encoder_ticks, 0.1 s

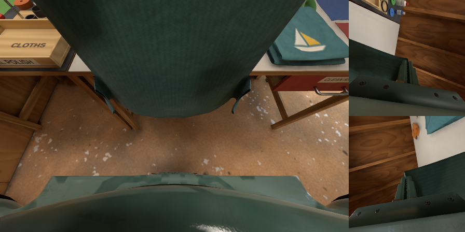R joints 148 54 -64 128 120 -125 23, 470 -221 1251, 94 1 -33, -33 1 -94, 3. L joints 146 59 -63 129 119 -122 18, 470 246 1247, 95 -1 -33, 33 1 95, 3. Torso joints 166. Base. Head 0 66. Camera 209 0 1173, 41 0 -91, 0 -100 0
3729,2662,1314,3509,3417,628,2313,3,3710,2718,1331,3521,3402,656,2257,3,166,0,0,2048,2048,2799

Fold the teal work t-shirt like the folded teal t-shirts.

3667,2662,1314,3507,3355,655,2284,2,3648,2720,1329,3524,3337,689,2232,3,166,0,0,2048,2048,2799
